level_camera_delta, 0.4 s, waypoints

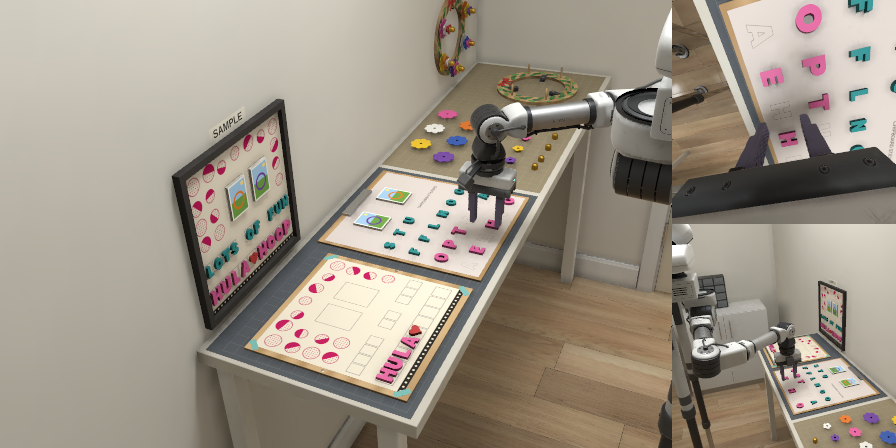R 259 882 1355, 0 100 0, -88 0 47, 44. Base. Camera 929, -4 54 84, 100 7 0

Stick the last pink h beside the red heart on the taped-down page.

R524506540501500499500 B500500500
